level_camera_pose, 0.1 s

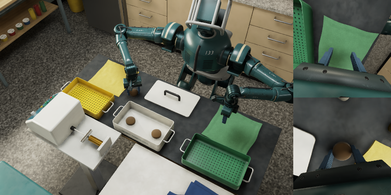R -161 1406 1190, -1 100 0, -99 -1 -15, 54. L 362 1305 905, 0 100 -1, 52 1 85, 56. Base. Camera 1420, -4 77 63, 100 6 0
R460851548499600500401499485054 L590826476500600499552501585056 B500500500

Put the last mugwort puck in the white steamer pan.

R460848548499600500401499485044
